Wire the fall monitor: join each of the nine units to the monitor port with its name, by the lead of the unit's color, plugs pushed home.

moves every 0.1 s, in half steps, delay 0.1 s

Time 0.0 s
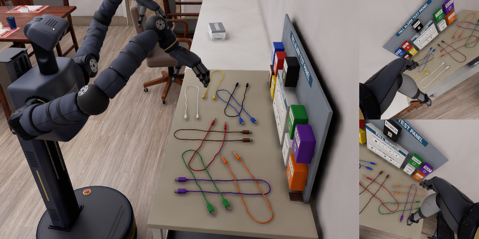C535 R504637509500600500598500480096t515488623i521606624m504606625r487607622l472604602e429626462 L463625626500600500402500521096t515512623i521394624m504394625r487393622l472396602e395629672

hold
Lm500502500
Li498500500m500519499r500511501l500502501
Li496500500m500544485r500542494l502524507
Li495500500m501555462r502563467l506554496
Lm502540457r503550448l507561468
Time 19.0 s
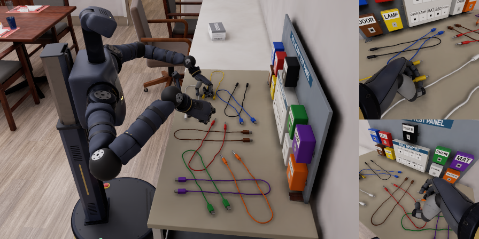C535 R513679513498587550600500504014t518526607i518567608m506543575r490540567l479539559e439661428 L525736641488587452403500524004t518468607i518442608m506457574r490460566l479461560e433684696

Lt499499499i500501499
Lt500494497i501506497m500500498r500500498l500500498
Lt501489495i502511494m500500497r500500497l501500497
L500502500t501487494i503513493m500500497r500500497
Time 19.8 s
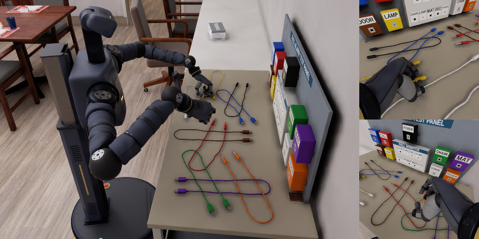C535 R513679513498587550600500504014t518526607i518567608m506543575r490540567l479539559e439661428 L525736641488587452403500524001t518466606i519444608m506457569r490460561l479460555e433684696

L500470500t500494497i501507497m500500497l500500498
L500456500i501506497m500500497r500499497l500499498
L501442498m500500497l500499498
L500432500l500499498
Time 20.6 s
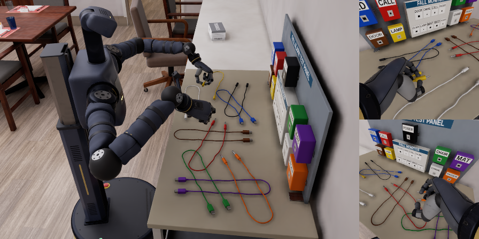C535 R513679513498587550600500504014t518526607i518567608m506543575r490540567l479539559e439661428 L525716641488587452403500524001t518466606i518444608m506456563r490459557l478459551e432678698

L500500500
hold
B500500494
B500500481
L501500498 B500500465
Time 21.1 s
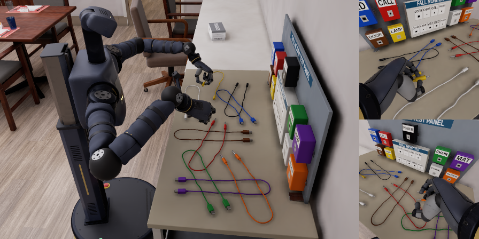C535 R513679513498587550600500504014t518526607i518567608m506543575r490540567l479539559e438661428 L525716640488587451403500525002t518466606i518444608m506455563r490458556l478458551e433678698

R498500496 L501500496 B500500451
B500500440
L500500497 B500500432
R498500499 L500500497 B500500429
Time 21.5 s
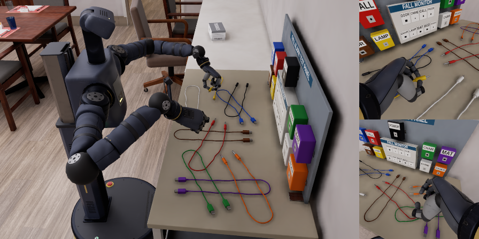C535 R505679497505587550599500490014t518526607i518567608m506543575r490540567l479539559e419661424 L535716622481587454407500538002t518466606i518444608m506455563r490458556l478458551e451678691

L501500498500502500500 B500500429
B500500433
R500500500 B500500440
B500500451
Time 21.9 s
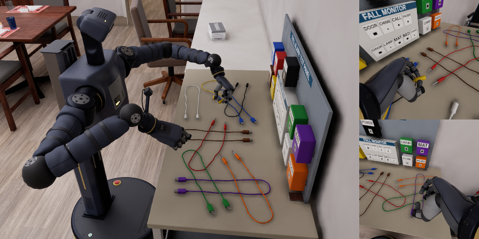C535 R488679475515586548595500469014t518526607i518567608m506543575r490540567l479539559e389661422 L544716591471587459418500557002t518466606i518444608m506455563r490458556l478458551e478678677

L499500504 B500500464
B500500479
R502500504 L499500504500498500500
hold
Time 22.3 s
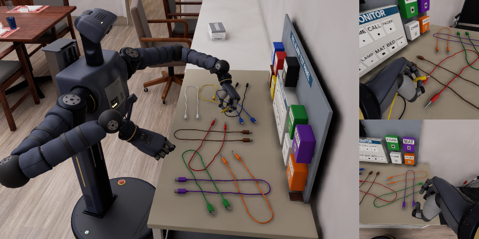C535 R477679465521586546591500458014t518526607i518567608m506543575r490540567l479539559e373661424 L546716574467587463425500566001t518466606i518444608m506455563r490458556l478458551e490678667

L500500503
hold
R501498498
hold
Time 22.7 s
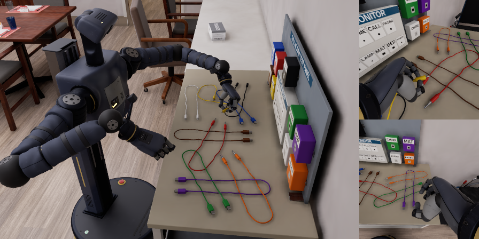C535 R478679466521587546591500458014t518526607i518567608m506543575r490540567l479539559e373661424 L546716575467587462425500566001t518466606i518444608m506455563r490458556l478458551e490678667

R500500500
hold
hold
L508488503503482502500
L515480506505464506500
